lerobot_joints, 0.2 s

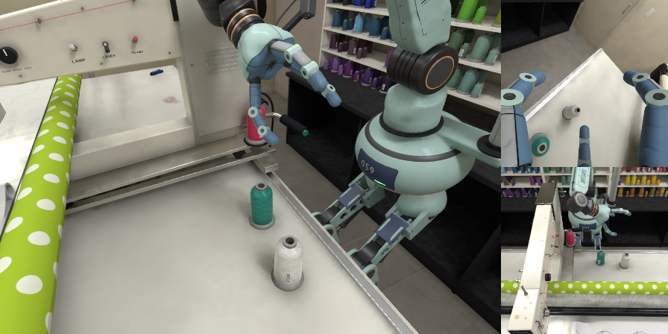R joints 8 14 93 54 90 -42, 435 141 1041, -16 83 -53, 96 26 11, 124, tips 0 -70 147, 60 35 147, -60 35 147. Torso joints 143. Camera 682 444 1216, -36 -72 -59, -88 46 -4
{"j1.pos": 8.2, "j2.pos": 14.2, "j3.pos": 93.3, "j4.pos": 54.4, "j5.pos": 89.7, "j6.pos": -42.4, "grip.pos": 87, "thumb_x.pos": 0.0, "thumb_y.pos": -69.9, "thumb_z.pos": 146.7, "index_x.pos": 60.5, "index_y.pos": 34.8, "index_z.pos": 146.9, "middle_x.pos": -60.5, "middle_y.pos": 34.8, "middle_z.pos": 146.9, "t1.pos": 142.8}

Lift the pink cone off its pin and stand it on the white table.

{"j1.pos": 7.3, "j2.pos": 14.9, "j3.pos": 89.9, "j4.pos": 46.5, "j5.pos": 91.9, "j6.pos": -43.7, "grip.pos": 75, "thumb_x.pos": 0.0, "thumb_y.pos": -63.9, "thumb_z.pos": 146.8, "index_x.pos": 50.5, "index_y.pos": 29.8, "index_z.pos": 146.9, "middle_x.pos": -50.5, "middle_y.pos": 29.8, "middle_z.pos": 146.9, "t1.pos": 142.8}
